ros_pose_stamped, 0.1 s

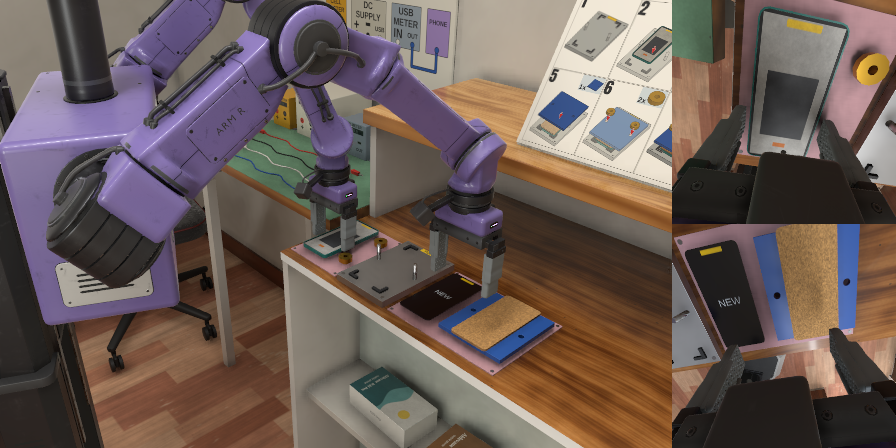R 564 -102 105, 1 0 -100, 42 -91 1, 94. L 433 218 29, -1 0 -100, 43 -90 -1, 79. Base. Camera 154 -894 654, 22 86 -46, 97 -26 -2
right_pose: {position: {x: 0.5640, y: -0.1021, z: 0.1054}, orientation: {x: 0.976, y: 0.216, z: 0.002, w: 0.003}}
right_gripper: {position: 0.0940}
left_pose: {position: {x: 0.4325, y: 0.2180, z: 0.0285}, orientation: {x: -0.975, y: -0.223, z: 0.003, w: 0.002}}
left_gripper: {position: 0.0791}
base: {forward: 0.0000, left: 0.0000, turn_left: 0.000}

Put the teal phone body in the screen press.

right_pose: {position: {x: 0.5642, y: -0.1021, z: 0.1052}, orientation: {x: 0.976, y: 0.216, z: 0.002, w: 0.002}}
left_pose: {position: {x: 0.4326, y: 0.2182, z: 0.0244}, orientation: {x: -0.975, y: -0.223, z: 0.003, w: 0.002}}
